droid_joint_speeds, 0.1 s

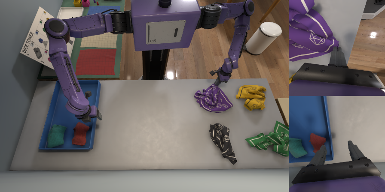R joints 131 63 31 94 -50 -81 39, 502 -425 941, 0 0 -100, -4 100 0, 70. L joints 107 120 37 134 33 77 -94, 267 399 795, 9 -1 -100, -99 13 -9, 2. Torso joints 774. Base. Camera 766 -151 1757, -42 2 -91, 8 100 -1

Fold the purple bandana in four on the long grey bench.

[0.00, 0.00, 0.00, 0.00, 0.00, 0.00, -0.01, 0.26, 0.03, -0.04, -0.02, -0.01, 0.00, 0.01, 0.03, 0.99, 0.000, 0.000, 0.000, 0.00]
